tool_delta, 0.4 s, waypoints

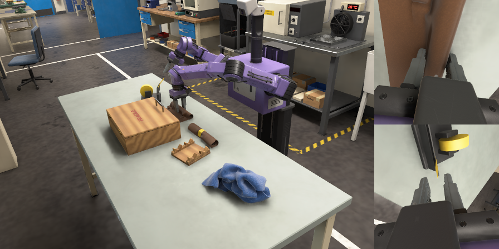R -168 606 1773, -61 79 -6, -79 -61 -7, 26. L -95 742 1531, 0 100 -1, 86 0 51, 37. Base. Camera 1644, -4 48 87, 100 8 0

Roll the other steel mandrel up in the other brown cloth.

R500500500 L500497501500500500501 B500500500
